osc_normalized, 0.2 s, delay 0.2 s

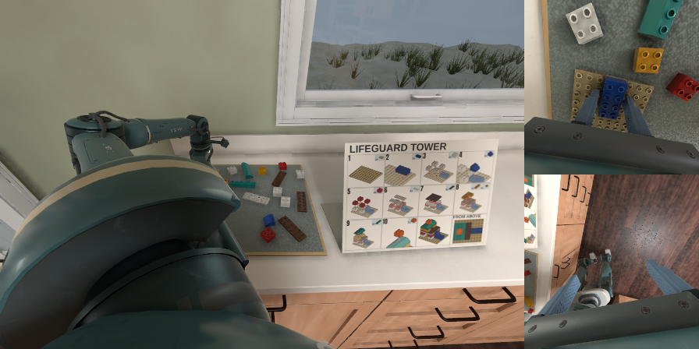R 384 -272 466, 0 0 -100, 0 -100 0, 110. L 224 706 34, 0 0 -100, -56 -83 0, 41. Base. Head 57 37. Camera 76 73 499, 43 67 -60, 84 -54 0

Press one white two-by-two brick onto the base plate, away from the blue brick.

[0.000, 0.000, 0.000, 0.000, 0.000, 0.000, -1.00, 0.000, 0.001, 0.063, 0.000, 0.000, 0.000, 0.26, 0.000, 0.000, 0.000, 0.000, 0.000]
